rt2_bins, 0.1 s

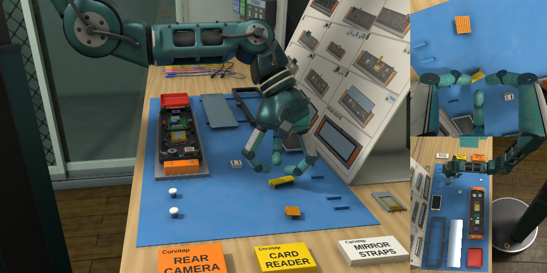R 476 166 31, -2 -3 -100, -97 26 2, 28, tips 0 -22 136, 19 11 136, -19 11 137. Base. Camera 594 -423 370, -37 83 -41, 92 40 -2

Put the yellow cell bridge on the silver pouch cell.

0 127 127 123 128 128 128 207 128 128 128 128 128 128 128 128 128 128 128 128
